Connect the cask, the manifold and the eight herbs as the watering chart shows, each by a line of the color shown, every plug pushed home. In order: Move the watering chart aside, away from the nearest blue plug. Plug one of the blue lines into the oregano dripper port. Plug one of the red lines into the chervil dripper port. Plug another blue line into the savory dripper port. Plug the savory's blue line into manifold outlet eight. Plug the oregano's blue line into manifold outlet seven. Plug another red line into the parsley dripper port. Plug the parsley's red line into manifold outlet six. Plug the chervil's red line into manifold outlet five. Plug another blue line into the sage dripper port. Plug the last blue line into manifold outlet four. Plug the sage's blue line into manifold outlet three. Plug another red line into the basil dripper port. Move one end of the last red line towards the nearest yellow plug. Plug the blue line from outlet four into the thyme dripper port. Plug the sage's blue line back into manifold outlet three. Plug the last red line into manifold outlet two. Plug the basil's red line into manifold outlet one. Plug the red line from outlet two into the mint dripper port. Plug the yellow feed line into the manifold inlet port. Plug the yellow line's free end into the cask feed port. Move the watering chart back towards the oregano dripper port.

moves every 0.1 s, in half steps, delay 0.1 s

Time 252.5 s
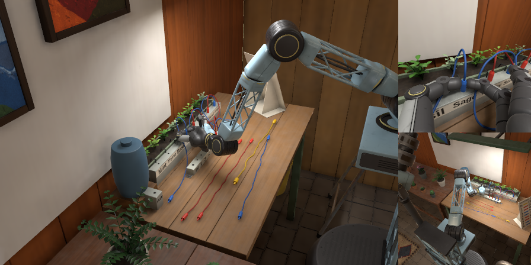C531 R475718611441520578580500560008t500482657i530607670m500513659r470607670e565600552

R530484461t500496501r500511491
R548472437496502499500m500502500e523454463
R559468421489506495500t500499500r500504496
R567462407478512489500r500506494
R571462400469516485500t500501500r500510490
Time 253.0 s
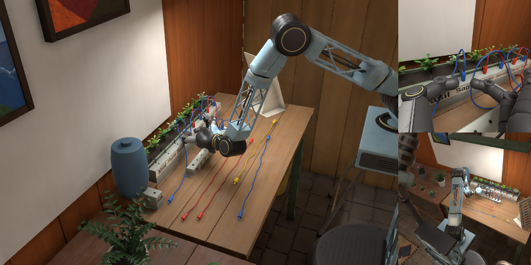C531 R484714599442523578580501560021t500477658i530624657m500521660r470618663e570591546

R566468396461520482500r500512489
R560476395455522483500r500512488
R554484393453522482500r500509491
R548490393451524483500r500501499
R540502393451526483500r500499501
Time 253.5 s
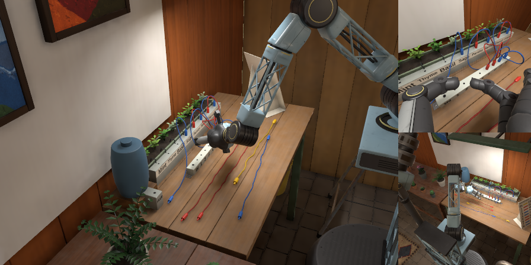C531 R500708572457554572588508546020t500477658i530624657m500521660r470626656e585570544

R532512393449526483500
R527520393449526483500r500501499
R524524397450528485500
R524528397450530485500
R527530395450532485500
